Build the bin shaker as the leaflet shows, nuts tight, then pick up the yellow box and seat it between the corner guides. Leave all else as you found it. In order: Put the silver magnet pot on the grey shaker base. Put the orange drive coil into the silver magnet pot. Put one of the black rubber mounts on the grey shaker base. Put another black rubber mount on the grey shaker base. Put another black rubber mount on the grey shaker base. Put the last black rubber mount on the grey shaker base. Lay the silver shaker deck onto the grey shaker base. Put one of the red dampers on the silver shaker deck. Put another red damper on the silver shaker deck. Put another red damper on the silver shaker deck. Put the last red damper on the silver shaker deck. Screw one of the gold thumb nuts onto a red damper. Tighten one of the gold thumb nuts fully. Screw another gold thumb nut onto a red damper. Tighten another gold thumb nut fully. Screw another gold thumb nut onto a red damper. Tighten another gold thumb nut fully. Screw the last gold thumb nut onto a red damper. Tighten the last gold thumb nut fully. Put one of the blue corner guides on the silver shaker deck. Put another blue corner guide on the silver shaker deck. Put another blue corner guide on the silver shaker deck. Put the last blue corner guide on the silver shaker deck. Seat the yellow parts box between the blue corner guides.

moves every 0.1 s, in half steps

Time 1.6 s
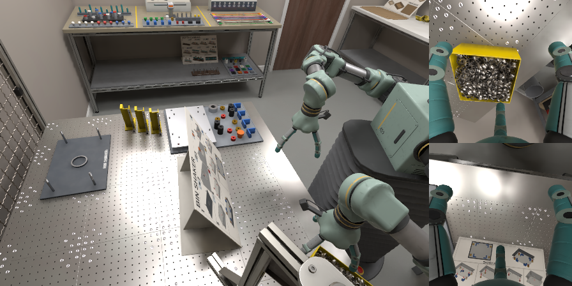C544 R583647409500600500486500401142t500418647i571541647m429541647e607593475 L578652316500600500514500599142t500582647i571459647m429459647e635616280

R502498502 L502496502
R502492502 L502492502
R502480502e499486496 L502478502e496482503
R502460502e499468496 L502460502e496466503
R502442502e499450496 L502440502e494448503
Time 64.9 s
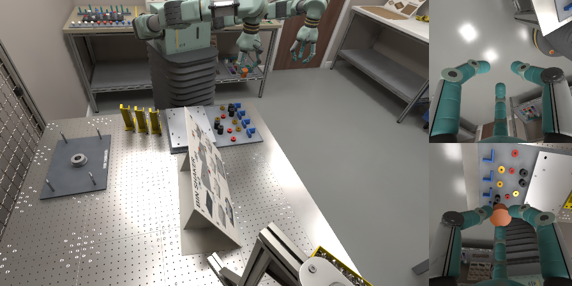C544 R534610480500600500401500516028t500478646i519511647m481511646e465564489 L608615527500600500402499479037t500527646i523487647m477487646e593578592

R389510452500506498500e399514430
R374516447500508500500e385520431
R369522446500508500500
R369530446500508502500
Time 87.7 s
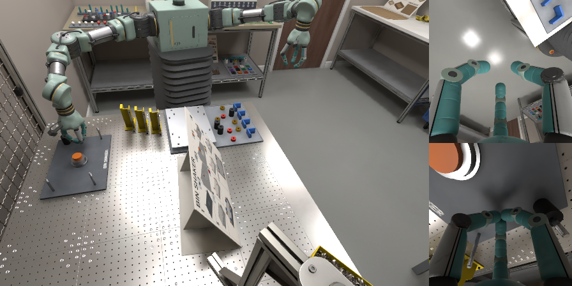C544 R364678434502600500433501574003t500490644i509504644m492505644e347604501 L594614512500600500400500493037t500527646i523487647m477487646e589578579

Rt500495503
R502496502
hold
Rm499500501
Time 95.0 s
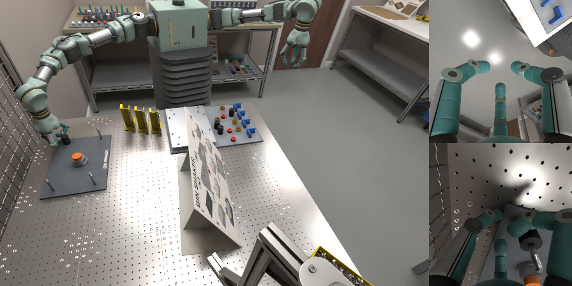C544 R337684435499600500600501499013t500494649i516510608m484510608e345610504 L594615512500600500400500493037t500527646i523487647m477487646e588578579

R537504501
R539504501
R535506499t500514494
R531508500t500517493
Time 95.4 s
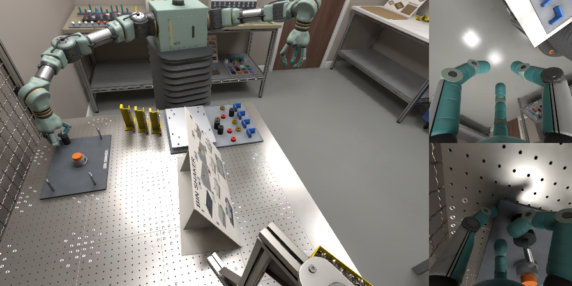C544 R339684435498600499600502499018t500486652i516509608m484510608e345610504 L594615512500600500400500493037t500527646i523487647m477487646e588578579

Rt500520492
Rt500522491
Rt500523490
Rt500525489
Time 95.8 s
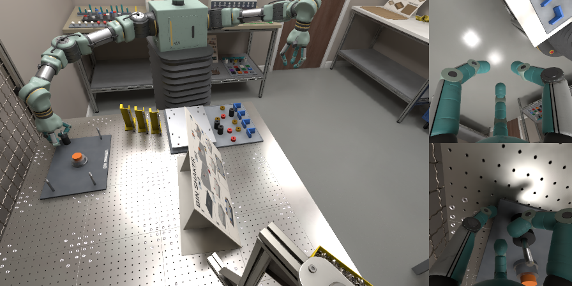C544 R340684435497600499600503499019t500486653i516509608m484510608e345610504 L594615512500600500400500493037t500527646i523487647m477487646e588578579

R527506501t500526488e509496492
R529502501t500527487e508496490
R531498500t500525488
R533494500t500526486
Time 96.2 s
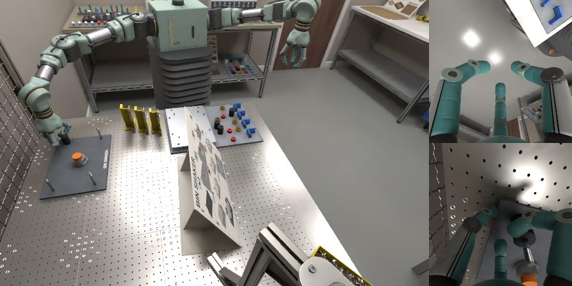C544 R339683435497600500600503499018t500486653i516509608m484510608e345609504 L594615512500600500400500493037t500527646i523487647m477487646e588578579

R535492501t500528485
R541490500t500530484
R545490499t500531483
R549490499t500533481
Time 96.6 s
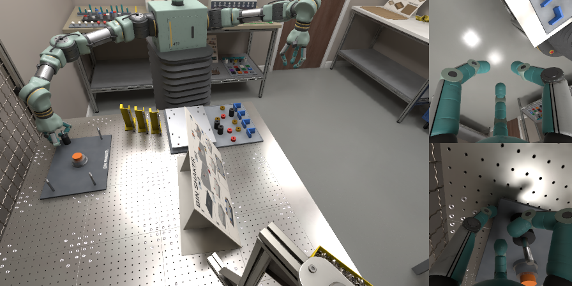C544 R340683435497600500600503499019t500486653i517509608m484510608e344608504 L594614512500600500400500493037t500527646i523487647m477487646e588578579

R547492499t500535480
Rt500536478
Rt500536477
Rt500536476i499501499
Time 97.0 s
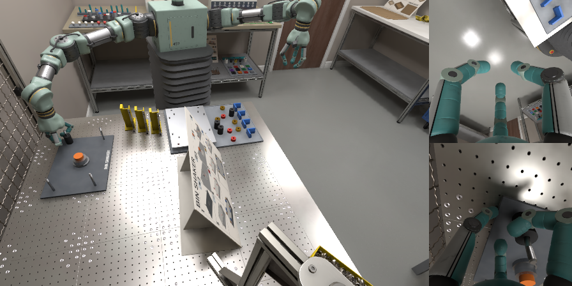C544 R342683435497600500600503499017t500488652i517509609m484510608e344608504 L594614512500600500400500493037t500527646i523487647m477487646e589578579

Rt500536475
Rt500535474
hold
Rt500532475
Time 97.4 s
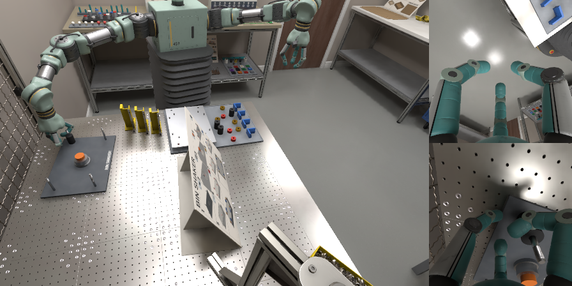C544 R342683435497600500600503499012t500496648i516510608m484510608e344608504 L594615512500600500400500493037t500527646i523487647m477487646e589578579

Rt500529475
hold
R533496500t500529476
R540494498t500527477
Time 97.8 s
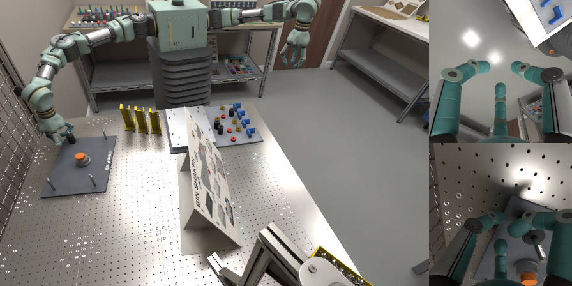C544 R342683435497600500600503499009t500500645i516510608m484510608e344608504 L594615512500600500400500493037t500527646i523487647m477487646e589578579

R548494495t500526478
R556496493t500526478
R560496493t500526479
R561498490t500526480
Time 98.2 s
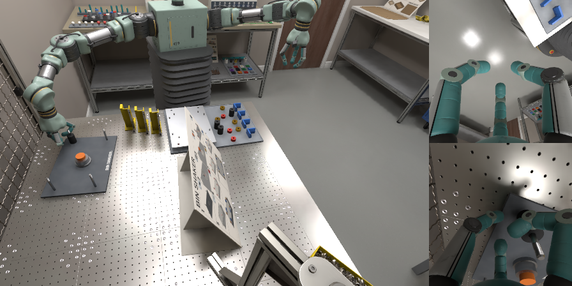C544 R344683435497600500600503499011t500498647i516510608m484510608e345608504 L594614512500600500400500493037t500527646i523487647m477487646e588578579

R563500488i500500501
R565502487t500529479
R569502487
R571504486t500529480
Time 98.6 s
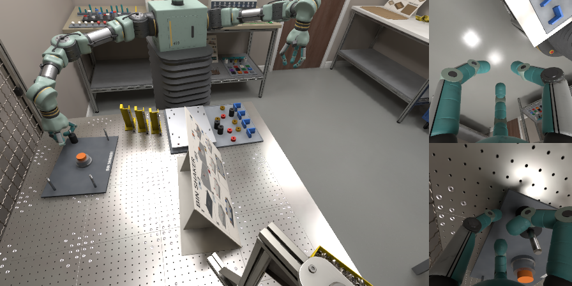C544 R347682434496600500600504499014t500494649i518507609m484510608e346608503 L594614512500600500400500493037t500527646i523487647m477487646e588578578

R571506486t500530480
R565506487t500530480i497505499
Rt500530480
R553508490500498492500t500531480i496507499
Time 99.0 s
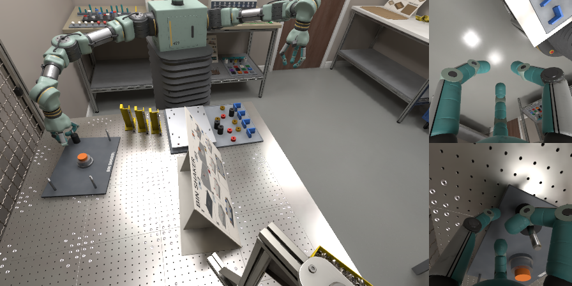C544 R349681433496600499600504499016t500491651i520505608m484510608e347608502 L594614513500600500400500493037t500527646i523487647m477487646e588578578

Ri495508499
Rt500532479
Rt500529481i494508500
Rt500530480i494508500
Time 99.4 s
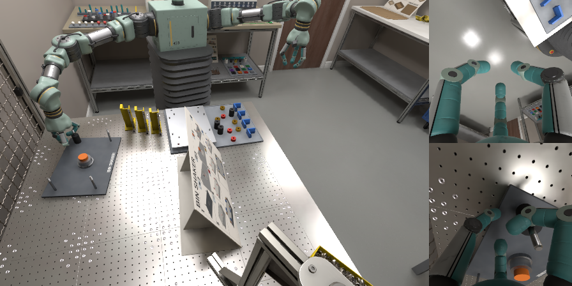C544 R350681433496600499600504500015t500492650i520506608m484510608e347608502 L594614513500600500400500493037t500527646i523487647m477487646e588578578

R545506491i493509500
R545500491
R547494489t500530480i492509500
R547488489t500530479i493508500
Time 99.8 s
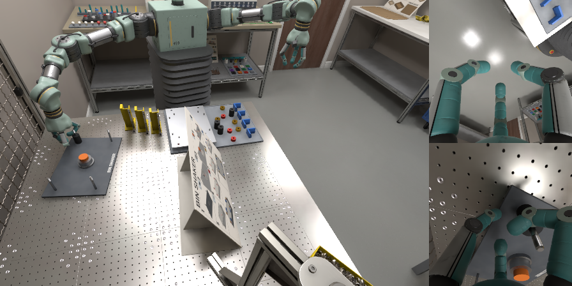C544 R350682433497600500600503501014t500494650i519508608m484510608e347608502 L594614512500600500400500493037t500527646i523487647m477487646e588578578

R548484487i492508499
R552484484t500530479
R540492484t500503498i493507499
R541494480t500488510i492509499
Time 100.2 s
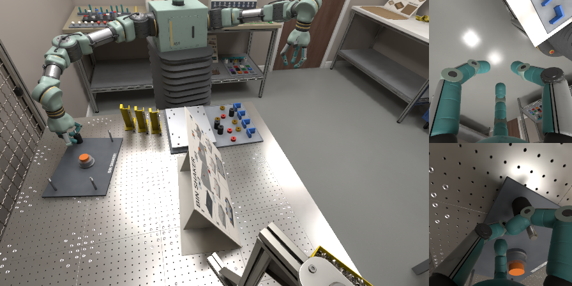C544 R354680432499600500600501502024t500521632i519506609m484510608e348608501 L595615512500600500400500493037t500527646i523487647m477487646e588578579

R546494477t500485512i491512498
R550494474t500487509i490513497
R556494473t500490506i489514497
R559494470t500494503i488515496
